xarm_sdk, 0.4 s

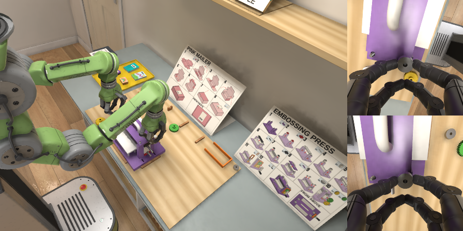R 445 -213 152, 0 0 -100, 100 4 0, 18, tips 17 -17 146, 18 18 146, -18 3 146, -18 -5 146. L 386 13 152, 0 0 -100, -98 -22 0, 18, tips 19 17 145, 18 -17 146, -18 -5 145, -18 3 145. Base. Camera 117 -642 895, 47 48 -74, 77 -63 9
right.set_servo_cartesian([444.6, -212.5, 151.6, -179.9, 0.0, 92.4])
right.set_gripper_position(124)
right.move_thumb(16.9, -16.6, 145.6)
right.move_index(18.4, 17.8, 145.7)
right.move_middle(-18.4, 3.4, 145.9)
right.move_ring(-18.4, -5.4, 145.7)
left.set_servo_cartesian([386.4, 13.4, 151.6, 179.9, 0.0, -77.6])
left.set_gripper_position(121)
left.move_thumb(19.0, 16.8, 145.4)
left.move_index(18.4, -17.2, 146.0)
left.move_middle(-18.4, -5.5, 144.8)
left.move_ring(-18.4, 3.4, 145.1)
base.move(0.0, 0.0, 0.0)

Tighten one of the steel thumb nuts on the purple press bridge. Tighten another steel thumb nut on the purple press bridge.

right.set_servo_cartesian([443.9, -212.9, 152.9, -179.8, 0.0, 88.8])
right.set_gripper_position(16)
right.move_thumb(18.2, 16.2, 126.1)
right.move_index(16.4, -28.2, 113.7)
right.move_middle(-18.4, -41.1, 106.7)
right.move_ring(-18.4, 38.8, 108.1)
left.set_servo_cartesian([389.2, 14.3, 151.9, 179.8, 0.0, -89.0])
left.set_gripper_position(22)
left.move_thumb(18.2, -15.4, 126.9)
left.move_index(18.4, 29.0, 113.9)
left.move_middle(-18.4, 36.5, 110.8)
left.move_ring(-18.4, -38.5, 109.1)
base.move(0.0, 0.1, 0.0)
